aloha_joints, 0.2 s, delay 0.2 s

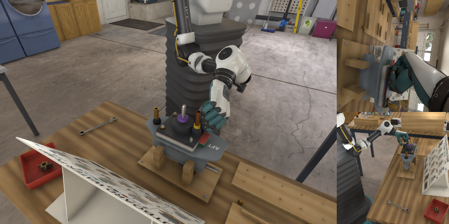R joints 10 -3 93 -50 -71 -1, 461 -358 197, -17 -70 -70, 97 -23 0, 0, tips 18 35 105, 18 57 107, 7 43 70, -10 40 62, -21 39 56. Torso joints 450. Base. Camera 781 -631 562, -70 38 -61, 47 89 1
[0.177, -0.048, 1.624, -0.868, -1.248, -0.014, 0.00, 0.018, 0.035, 0.105, 0.018, 0.057, 0.107, 0.007, 0.043, 0.070, -0.010, 0.040, 0.062, -0.021, 0.039, 0.056, 0.450, 0.000, 0.000, 0.000]

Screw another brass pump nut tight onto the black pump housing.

[0.213, -0.061, 1.573, -0.921, -1.299, 0.057, 0.05, 0.018, 0.032, 0.105, 0.020, 0.061, 0.107, 0.007, 0.043, 0.071, -0.010, 0.041, 0.063, -0.021, 0.040, 0.057, 0.450, 0.000, 0.000, 0.000]
